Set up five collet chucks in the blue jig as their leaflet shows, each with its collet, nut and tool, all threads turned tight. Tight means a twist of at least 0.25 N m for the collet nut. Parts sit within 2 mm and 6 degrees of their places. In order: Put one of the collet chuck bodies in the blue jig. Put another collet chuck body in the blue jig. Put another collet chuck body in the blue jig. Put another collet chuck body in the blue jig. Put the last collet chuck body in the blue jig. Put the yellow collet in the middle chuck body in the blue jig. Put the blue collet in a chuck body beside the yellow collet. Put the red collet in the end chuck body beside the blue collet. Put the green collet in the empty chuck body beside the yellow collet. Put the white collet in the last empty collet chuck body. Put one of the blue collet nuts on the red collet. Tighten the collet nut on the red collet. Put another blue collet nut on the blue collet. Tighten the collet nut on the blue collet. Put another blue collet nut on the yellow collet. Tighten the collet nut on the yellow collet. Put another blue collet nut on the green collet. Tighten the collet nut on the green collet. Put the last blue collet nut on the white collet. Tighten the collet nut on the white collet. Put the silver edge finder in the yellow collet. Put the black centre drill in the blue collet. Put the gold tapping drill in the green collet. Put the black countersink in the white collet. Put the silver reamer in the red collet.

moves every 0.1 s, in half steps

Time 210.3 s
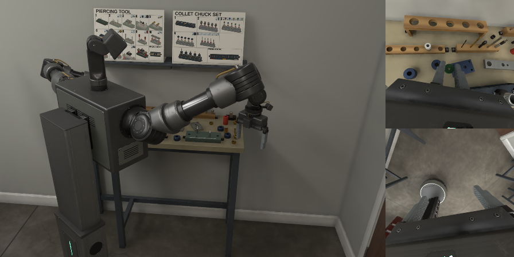C527 R562682568500600500573500432110e541595512 L395727746523574563594500466022e320649700

L596476438
L596476438
L598478437e652474547
L598482437e673458539
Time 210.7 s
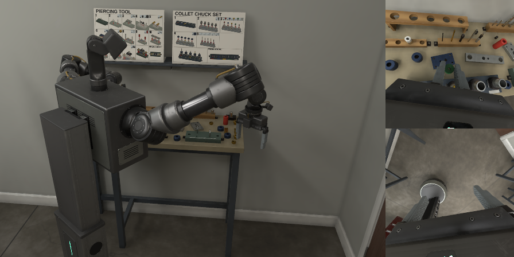C527 R561682568500600500573500432110e541595512 L413723734523574563594500465022e343646710

L594488439e683440522
L588492441e683428503
L571496452e654436489
L553502464e613466485
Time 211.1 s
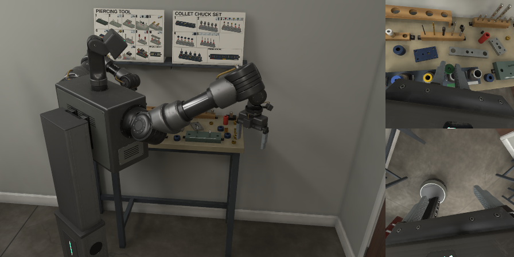C527 R562682568500600500573500432110e541595512 L431721723523574563594500465022e376634712

L530512480e565494490
L512522489500500500500
L501518497
L500508500
